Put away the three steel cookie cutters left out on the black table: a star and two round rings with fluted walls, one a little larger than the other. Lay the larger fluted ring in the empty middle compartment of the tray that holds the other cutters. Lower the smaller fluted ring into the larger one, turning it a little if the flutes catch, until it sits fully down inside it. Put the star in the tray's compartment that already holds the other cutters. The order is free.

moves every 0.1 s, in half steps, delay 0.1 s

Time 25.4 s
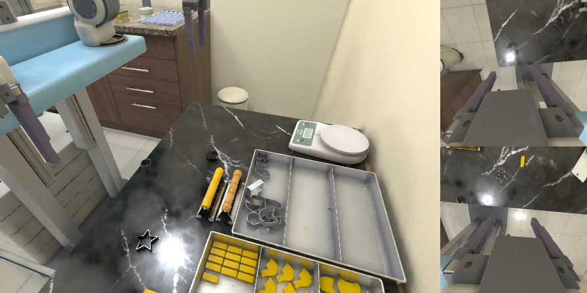C540 R432559303500600500469500405080e395445341 L483556434500600500469500405080e427445438

hold
L502508489500504500500
L507522469500512500500
L512542440499520499500
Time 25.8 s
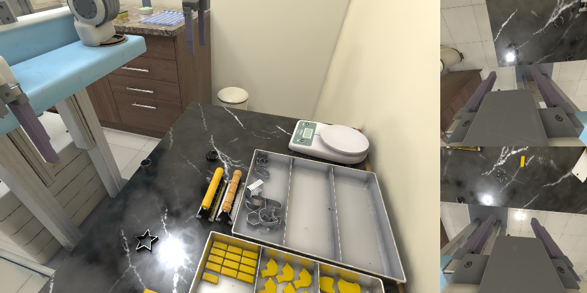C540 R432559303500600500469500405080e395445341 L483556434500600500469500405080e428445438

L518560416497528494476
L522572397495530490500
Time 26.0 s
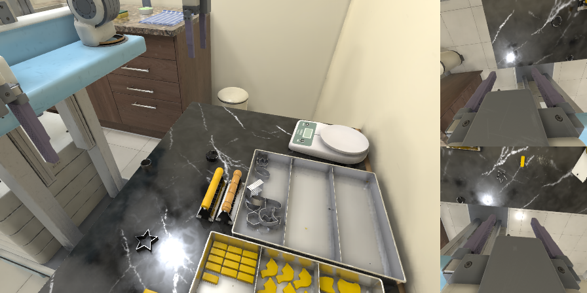C540 R432559303500600500469500405080e395445340 L484558430500600500465500406080e430445437

L523578387492528488500
L523582382491526486500
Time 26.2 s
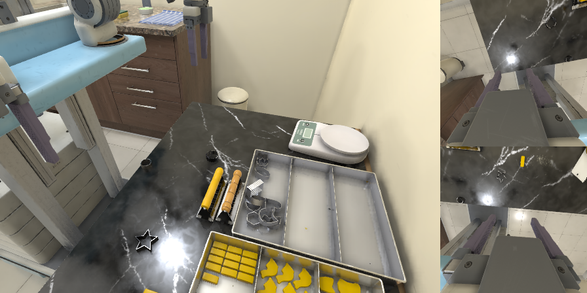C540 R432559303500600500469500405080e395445340 L486564423502600499458500409056e435447434

L523582382490522485500
L524584380491520483500
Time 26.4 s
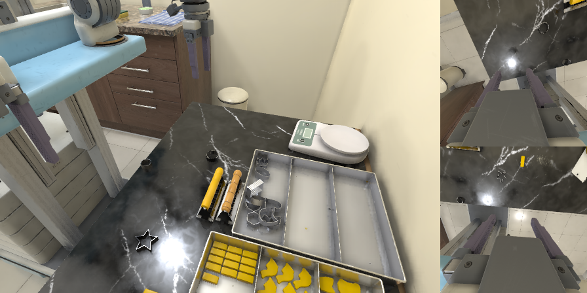C540 R432559303500600500469500405080e395445340 L487570414505600497451500413056e441449430

L524584380489518482500
L524586383489516482500
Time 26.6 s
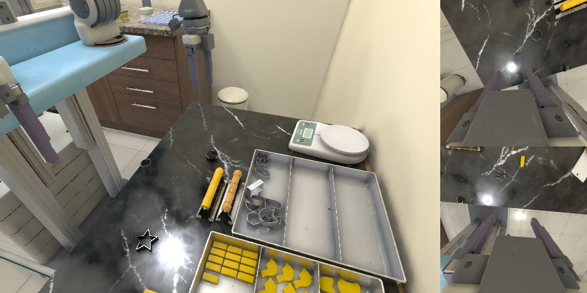C540 R432559303500600500469500405080e395445341 L489576405508599494446500416056e446452425

L523590387489512482500
L522596397490510485500
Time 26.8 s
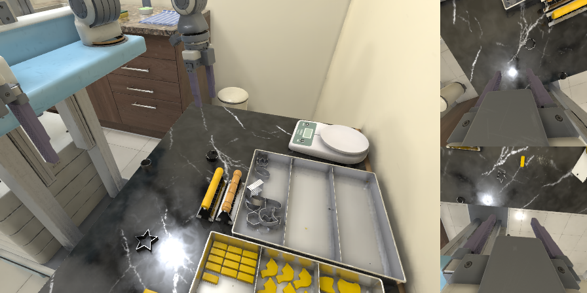C540 R432559303500600500469500405080e395445341 L491583396513599492442500418056e451456418

L519602409491508486500
L516598424491506489500
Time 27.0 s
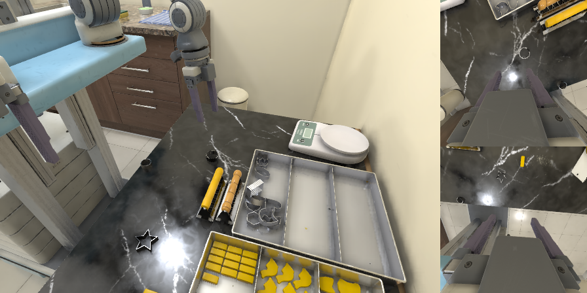C540 R432559303500600500469500405080e395445341 L493590388517598489440501420056e456461411

L511588442491504492500
L506566459
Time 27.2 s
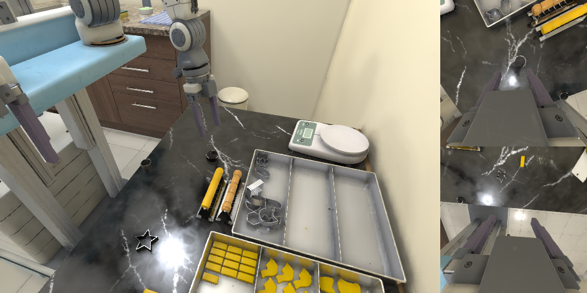C540 R432559303500600500469500405080e395445341 L494598382519597486438501421056e460468405

hold
hold
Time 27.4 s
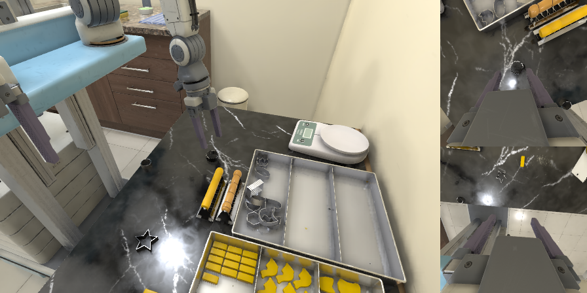C540 R432559303500600500469500405080e395445341 L495605378521597484438501422056e463473401

hold
hold
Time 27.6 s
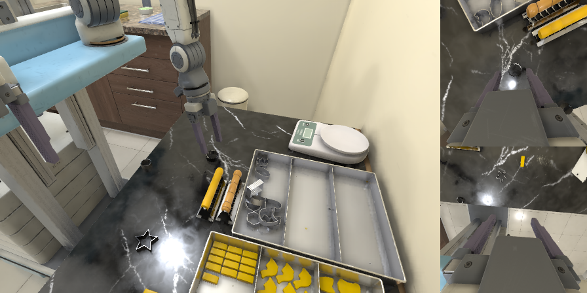C540 R432559303500600500469500405080e395445340 L495607376521596484438500422056e464475400

L500502500
L499514499
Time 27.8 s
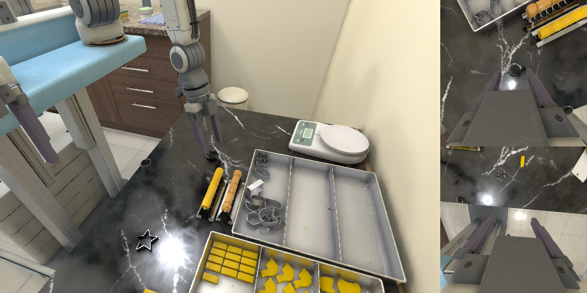C540 R432559303500600500469500405080e395445340 L495607376521596483438500422056e464475400

L500528497
L500538497
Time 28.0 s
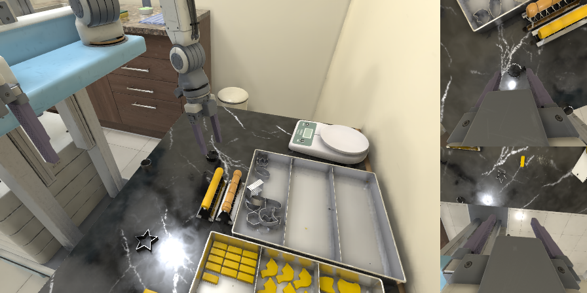C540 R432559303500600500469500405080e395445340 L495608376521596483438500422056e465475399

L500542497
L499538499
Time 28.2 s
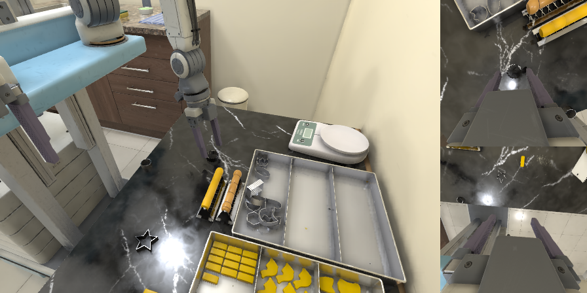C540 R432559303500600500469500405080e395445340 L495611376521596483438500422056e466478398

L500530497
L499520499
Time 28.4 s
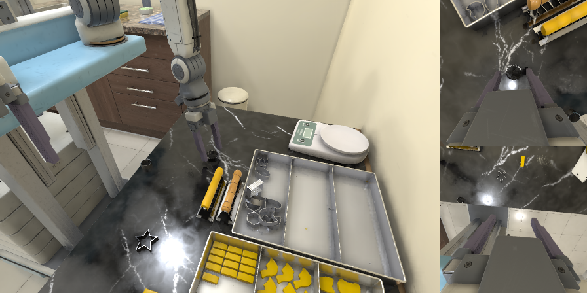C540 R432559303500600500469500405080e395445340 L495614376521596483438500422056e467480397

hold
L500504500
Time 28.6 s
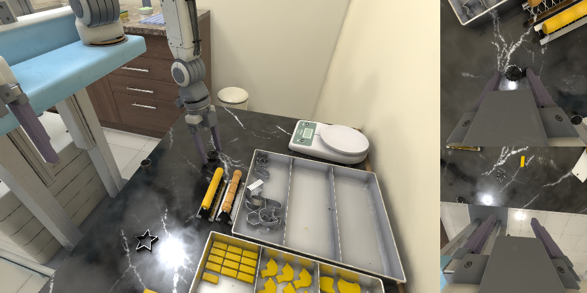C540 R432559303500600500469500405080e395445340 L495615376521596483438500422056e468482396

L500500500499500499478
hold
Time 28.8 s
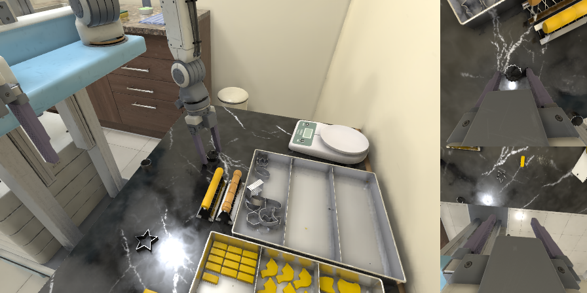C540 R432559303500600500469500405080e395445340 L494616376521596483438500422056e468482396

hold
hold
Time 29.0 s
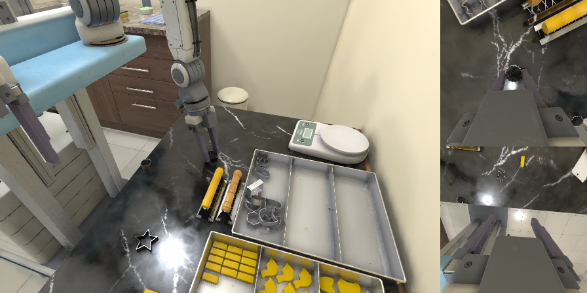C540 R432559303500600500469500405080e395445340 L495616376522596483438500422036e468482396

hold
L500500500500500500497
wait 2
L506474500
L513444495
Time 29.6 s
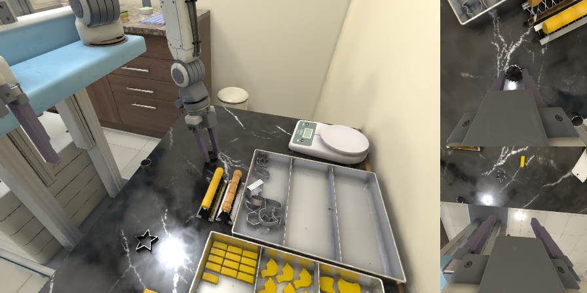C540 R432559303500600500469500405080e395445340 L495616376522596483438500422036e468482396

L529408489500498500500
L547388481501496501500
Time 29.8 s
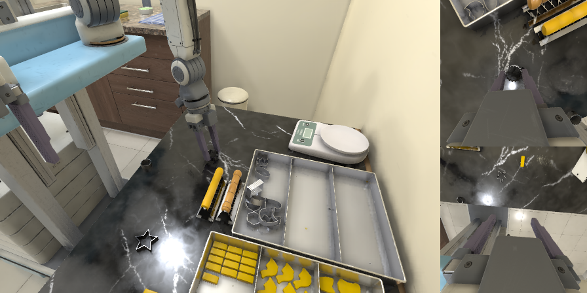C540 R432559303500600500469500405080e395445340 L495613375522596483438500422036e467480397

L575392469501494501500
L599408458500494500500
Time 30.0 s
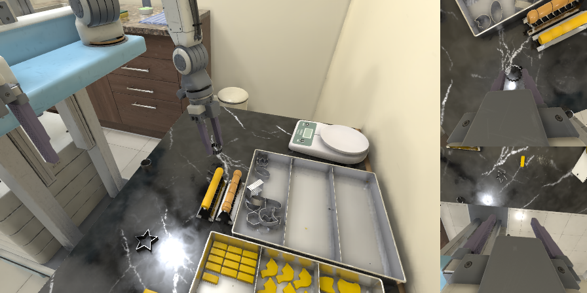C540 R432559303500600500469500405080e395445340 L498605374522596483438500421036e464474400

L620438451499492501500
L633464446499492501500
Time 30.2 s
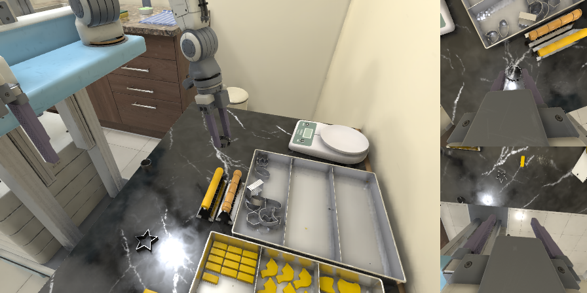C540 R432559303500600500469500405080e395445340 L505597371522596484440500420036e462471402

L641484443500492500500
L644494440499492499500
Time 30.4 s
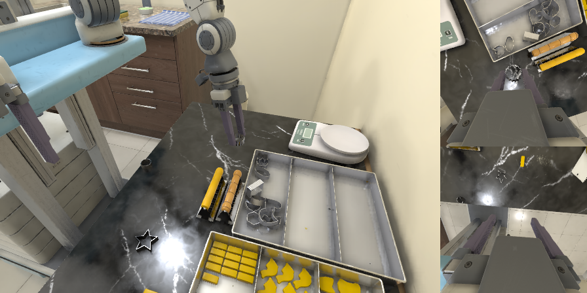C540 R432559303500600500469500405080e395445340 L514593367522596484441500419036e465473403

L644502440500492497500
L642512441
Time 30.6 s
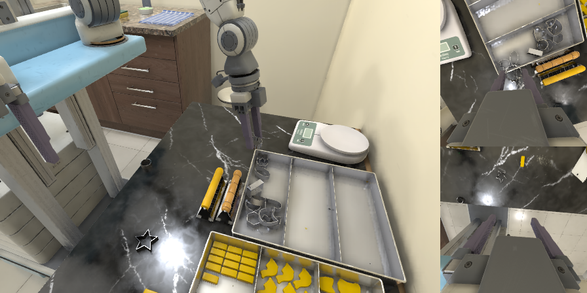C540 R432559303500600500469500405080e395445341 L525593363522596485443500418036e469479401

L634530444500494497500
L621548449
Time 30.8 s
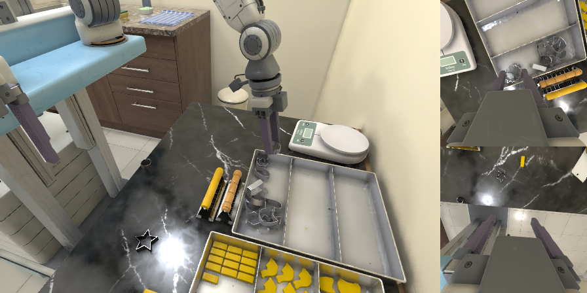C540 R432559303500600500469500405080e395445341 L536593358522596485445500417036e473487399

L596562461499496499500
L571566471
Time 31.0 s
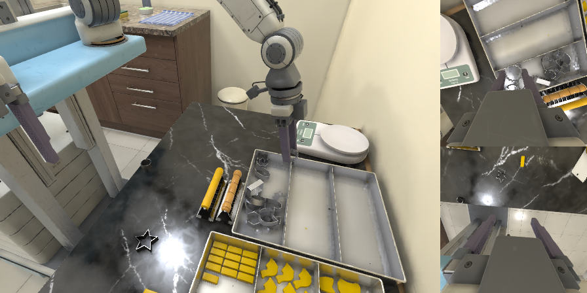C540 R432559303500600500469500405080e395445341 L546596354522596486446500416036e478498397

L542552482499498499500
hold
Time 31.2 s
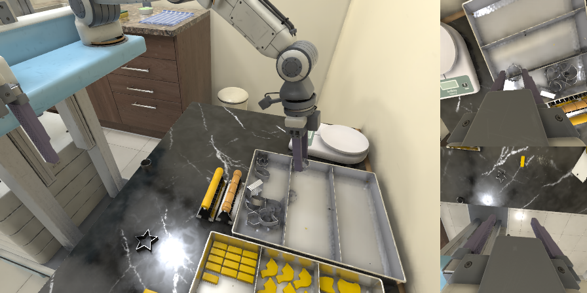C540 R432559303500600500469500405080e395445341 L552602351522596486446500416036e481510396

L508512494
hold
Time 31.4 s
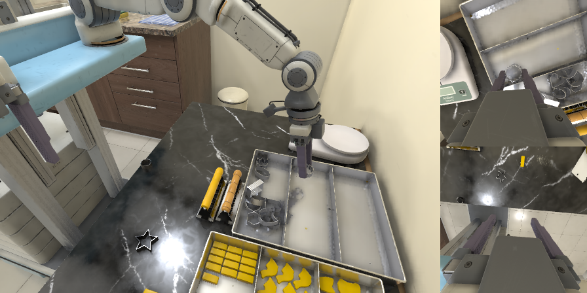C540 R432559303500600500469500405080e395445341 L555605350522596486447500415036e482517395

hold
L500500500
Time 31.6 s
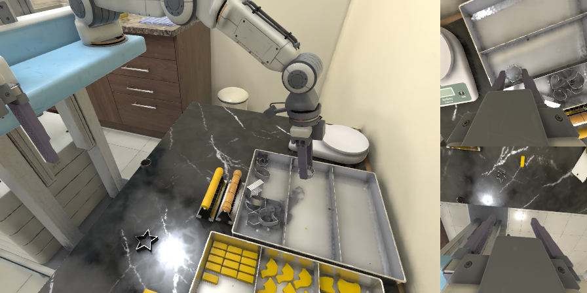C540 R432559303500600500469500405080e395445340 L555605350523596486447500415036e482518395

L500502500
L500514500
L500530500
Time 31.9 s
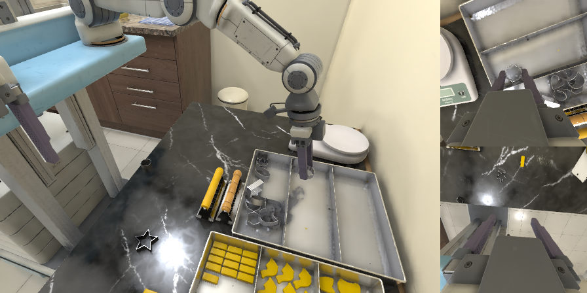C540 R432559303500600500469500405080e395445340 L555605350523596485447500415036e482518395

L500542497
L500548497
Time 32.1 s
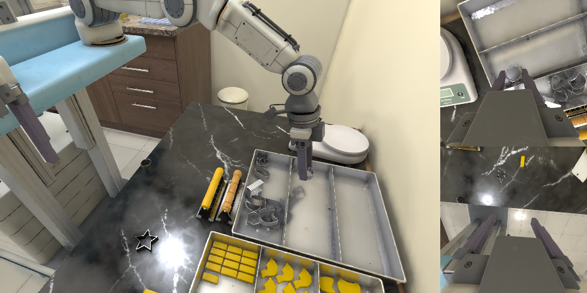C540 R432559303500600500469500405080e395445340 L555607350523596486447500415036e482519395

L498542496
L499536499
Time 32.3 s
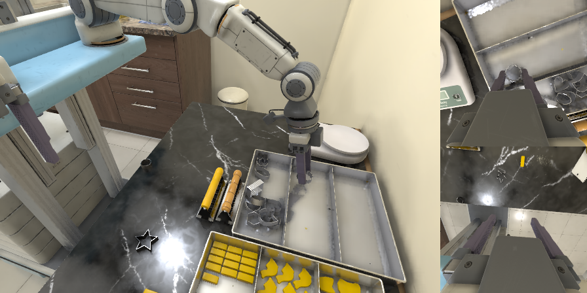C540 R432559303500600500469500405080e395445340 L555611349523596486447500415036e483523395

hold
L500512500500500500510
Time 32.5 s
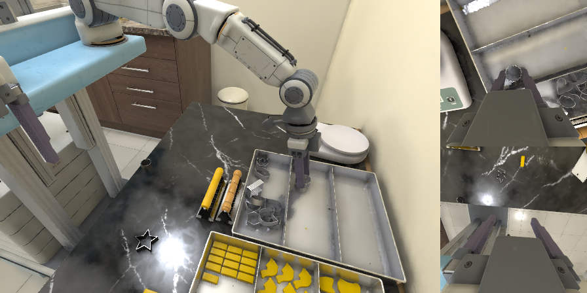C540 R432559303500600500469500405080e395445340 L555614349523596486447500415036e483525395

hold
hold
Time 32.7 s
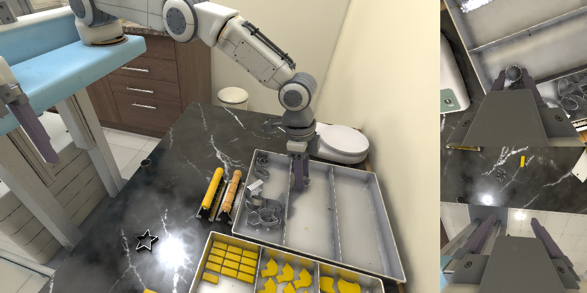C540 R432559303500600500469500405080e395445340 L555615349523596485447500415046e483527395

hold
hold
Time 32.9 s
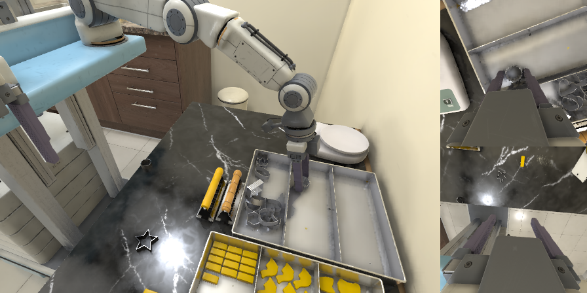C540 R432559303500600500469500405080e395445340 L555615349523596486447500415046e483527395

hold
L494474500
L487446502500502500500
L472410504
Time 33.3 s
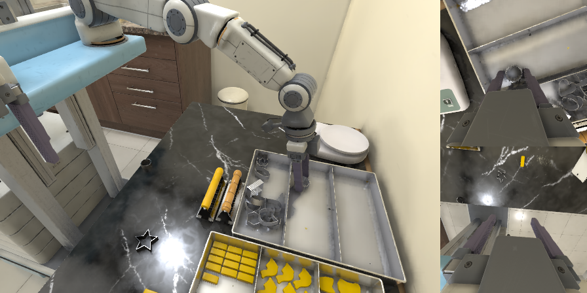C540 R432559303500600500469500405080e395445340 L555615349523596486447500415046e483527395

L451392509500504500500
L423394513500504500500
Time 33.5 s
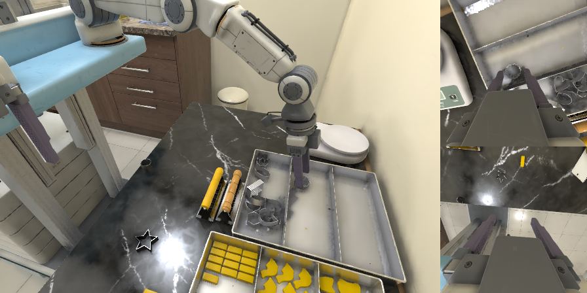C540 R432559303500600500469500405080e395445340 L553609349523596485446500416046e482519395

L399408518500506500500
L373438521500508500500
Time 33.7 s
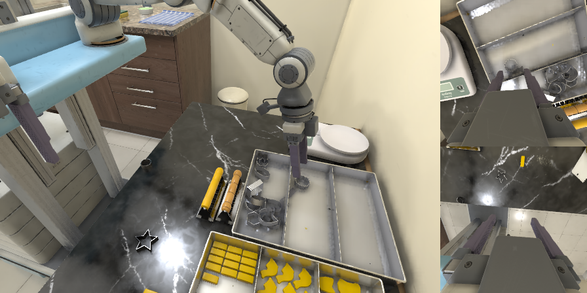C540 R432559303500600500469500405080e395445340 L549601350523596485446500416046e480505395

L359464525501510501500
L350484526501512501500
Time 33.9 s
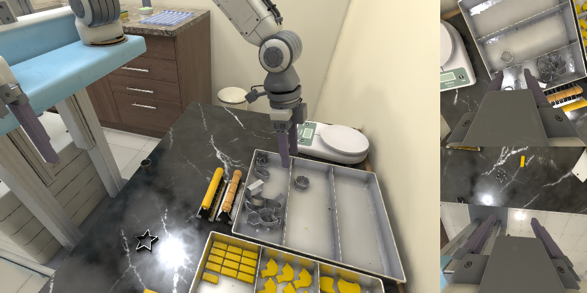C540 R432559303500600500469500405080e395445340 L541594351523596484444500417046e475493396

L348494528501512501500
L347500527500512503500
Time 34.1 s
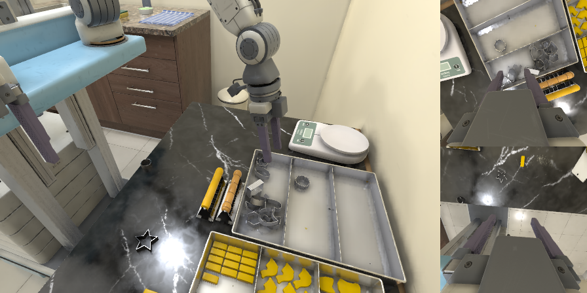C540 R432559303500600500469500405080e395445340 L529592353523596484442500419046e470484397

L347500527500514503500
L347502527500516503500
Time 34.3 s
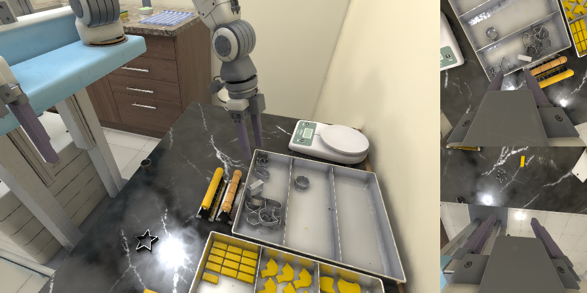C540 R432559303500600500469500405080e395445340 L518592355522596483439500421046e465477397

L348500525500518503500
L348500525500520503500
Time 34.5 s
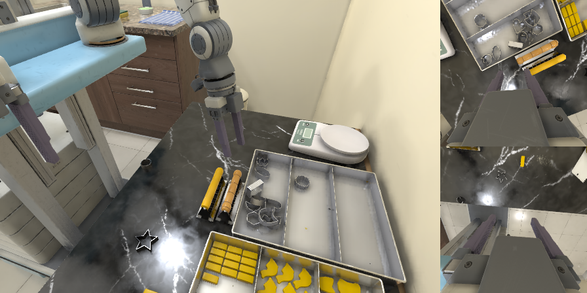C540 R432559303500600500469500405080e395445340 L506592357521596482436500423046e460472398

L351500525499520501500
L357500525499522501500
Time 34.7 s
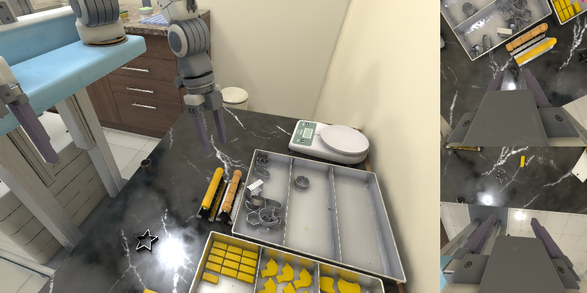C540 R432559303500600500469500405080e395445340 L495592359520596481432499426046e455468398

L364500523499522501500
L365504522501524501500
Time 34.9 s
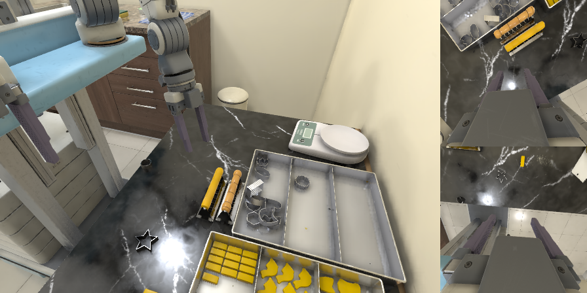C540 R432559303500600500469500405080e395445340 L483592361519596479428499430046e450465398

L359514522501526501500
L362532522501528501500
